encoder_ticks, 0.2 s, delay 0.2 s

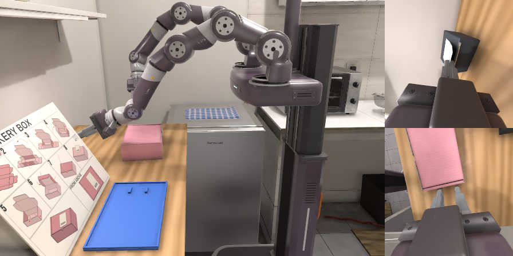R joints 5 51 19 69 -147 -49 59, 546 -139 1044, -2 41 -91, 100 3 0, 30. L joints -10 65 38 45 15 -34 -99, 724 105 1006, 91 -2 -42, -42 1 -91, 0. Torso joints 890. Base. Camera 328 1149 1378, -1 -95 -32, -100 2 -1
2104,2629,2267,2834,376,1496,2724,30,1935,2784,2478,2562,2215,1666,922,0,890,0,0,2048

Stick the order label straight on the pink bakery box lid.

2104,2629,2268,2834,376,1496,2724,30,1888,2703,2585,2631,2244,1458,937,0,890,0,0,2048
